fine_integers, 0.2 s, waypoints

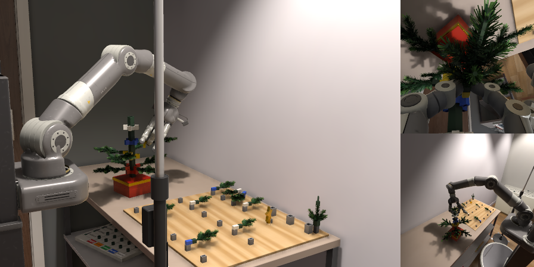R 552 364 996, -48 17 -86, -45 -89 7, 5, tips 0 -16 175, 30 94 176, 0 13 178, -30 103 174. Base. Camera -204 -1408 1436, 48 85 -21, 87 -49 1
55203,36387,99612,-28943,7182,8097,533,0,-1598,17502,3034,9433,17633,0,1265,17780,-3034,10278,17353,0,0,0

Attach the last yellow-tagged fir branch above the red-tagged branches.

53885,38706,98418,-28768,7512,7989,0,0,312,16610,3034,9425,17641,0,-1755,16163,-3034,10860,16980,-12,0,1
